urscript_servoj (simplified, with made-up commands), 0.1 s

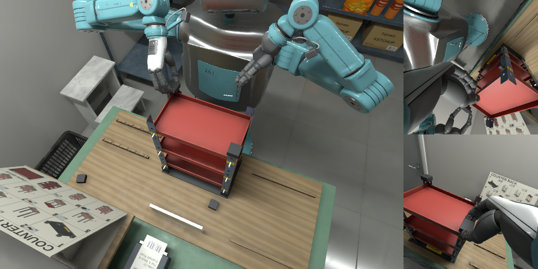R joints 124 41 -67 125 90 -89 99, 400 -65 1223, 3 41 -91, 100 -3 1, 27, tips 15 27 124, 24 68 125, 7 69 125. L joints 121 49 -49 127 -57 93 86, 341 132 1260, 79 -41 -46, 58 27 77, 16, tips 15 -31 125, 24 -62 125, 6 -62 125. Torso joints 276. Base. Camera 834 218 1785, -46 -20 -86, -39 92 -1
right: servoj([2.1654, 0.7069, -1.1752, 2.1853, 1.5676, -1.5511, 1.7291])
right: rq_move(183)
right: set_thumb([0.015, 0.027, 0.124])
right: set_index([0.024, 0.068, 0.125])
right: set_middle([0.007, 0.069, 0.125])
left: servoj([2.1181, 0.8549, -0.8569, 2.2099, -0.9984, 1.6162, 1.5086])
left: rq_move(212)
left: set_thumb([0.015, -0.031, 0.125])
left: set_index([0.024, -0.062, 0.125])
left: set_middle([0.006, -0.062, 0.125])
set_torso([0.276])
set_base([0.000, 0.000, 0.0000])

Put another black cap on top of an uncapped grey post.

right: servoj([2.1624, 0.7081, -1.1764, 2.1877, 1.5652, -1.5493, 1.7297])
right: rq_move(222)
right: set_thumb([0.016, 0.038, 0.121])
right: set_index([0.023, 0.062, 0.124])
right: set_middle([0.007, 0.065, 0.124])
left: rq_move(211)
left: set_thumb([0.015, -0.030, 0.124])
left: set_middle([0.006, -0.063, 0.125])
